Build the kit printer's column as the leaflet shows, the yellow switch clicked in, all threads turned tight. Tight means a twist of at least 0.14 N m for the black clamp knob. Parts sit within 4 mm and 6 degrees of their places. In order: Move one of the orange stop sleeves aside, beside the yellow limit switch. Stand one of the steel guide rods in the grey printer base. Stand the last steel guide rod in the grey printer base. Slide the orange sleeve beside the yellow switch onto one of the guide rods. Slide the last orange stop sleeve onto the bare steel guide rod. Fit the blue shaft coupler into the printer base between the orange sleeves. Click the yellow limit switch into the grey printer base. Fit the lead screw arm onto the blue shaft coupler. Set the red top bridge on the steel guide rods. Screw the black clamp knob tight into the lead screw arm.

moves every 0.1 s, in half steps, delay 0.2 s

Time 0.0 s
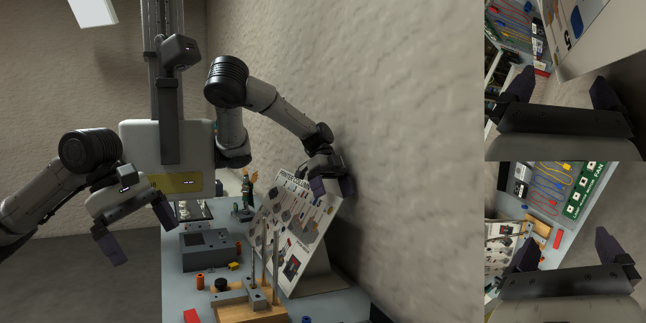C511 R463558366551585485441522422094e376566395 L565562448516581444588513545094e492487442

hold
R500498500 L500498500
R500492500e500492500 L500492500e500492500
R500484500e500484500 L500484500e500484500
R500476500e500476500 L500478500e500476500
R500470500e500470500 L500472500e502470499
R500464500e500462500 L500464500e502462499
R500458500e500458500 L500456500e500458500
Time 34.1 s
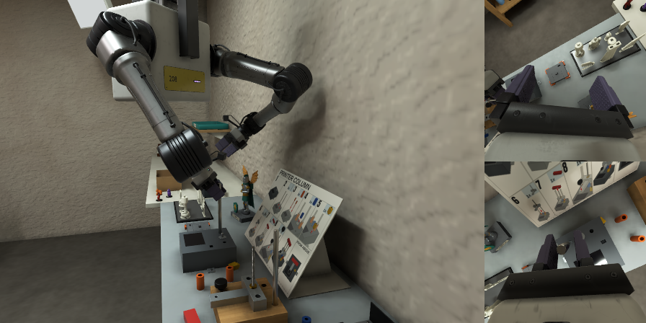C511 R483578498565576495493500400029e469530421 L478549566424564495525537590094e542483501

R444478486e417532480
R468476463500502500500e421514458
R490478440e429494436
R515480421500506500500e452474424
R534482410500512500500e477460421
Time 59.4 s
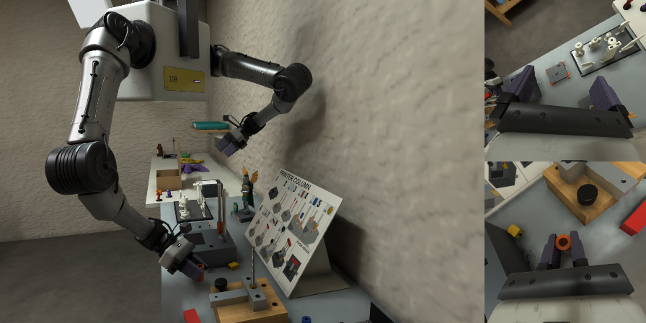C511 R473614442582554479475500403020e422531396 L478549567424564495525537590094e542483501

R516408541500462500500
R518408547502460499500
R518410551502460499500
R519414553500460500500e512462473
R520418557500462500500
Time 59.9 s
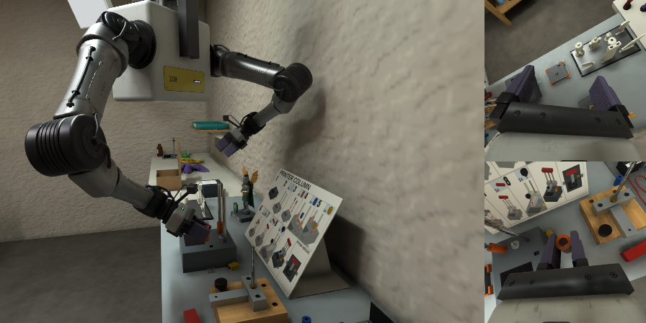C511 R477588451584554506507500400020e424518382 L478549566424564494525537590094e542483502

R521420560502462499500
R525424565502462499500
R526432569500462500500
R524450568500468500500
R524470562500476500500
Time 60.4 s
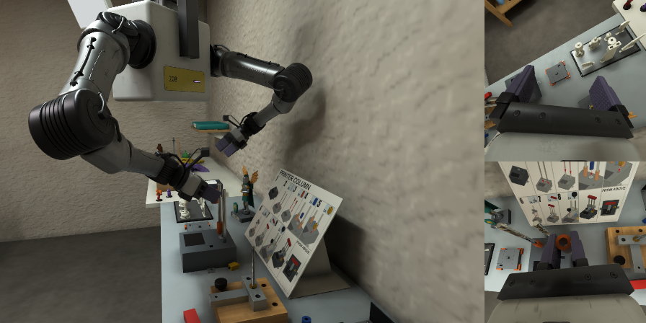C511 R483566467577554535542500409020e433509377 L478549566424564495525537590094e542483501

R516494545500486500500
R511510524e529510517
R503510509
hold
hold
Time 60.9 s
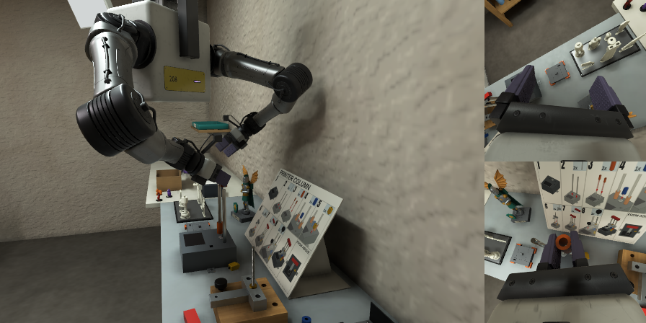C511 R488560481568554549558500419020e448508381 L478549566424564495525537590094e542483501

hold
R500502500
R497506499
R497506499502500499500
R498508501
R500508500
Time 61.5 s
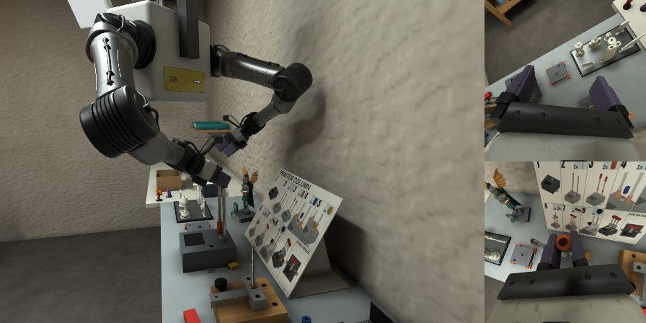C511 R488561481569554549558500419020e449508382 L478549566424564495525537590094e542483501

R500506500
R500506500
R500508500
R500508500
R500506500
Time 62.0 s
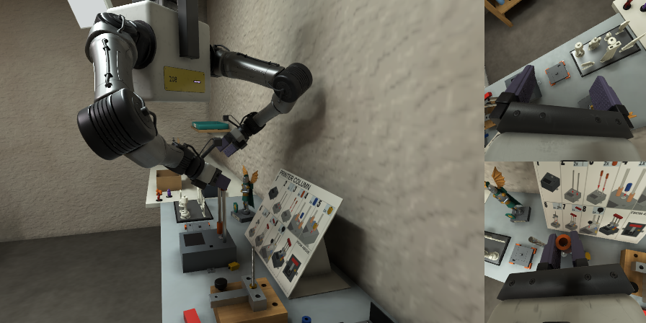C511 R488563481569553549558500419020e447510382 L478549566424564495525537590094e542483501

hold
hold
hold
R500520500
R500544500
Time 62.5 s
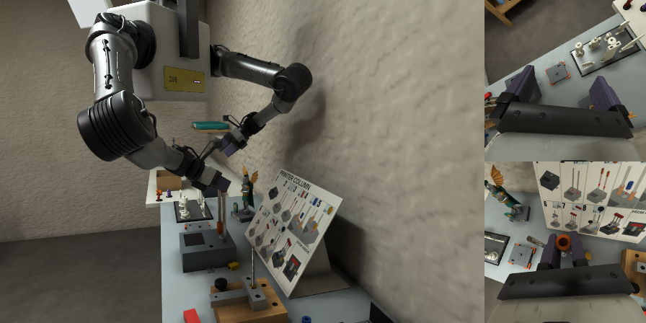C511 R488564481569553549558500419020e447510382 L478549566424564495525537590094e542483501

R500566500
R500582500
R500590500e487538528
R498592501
R499592498
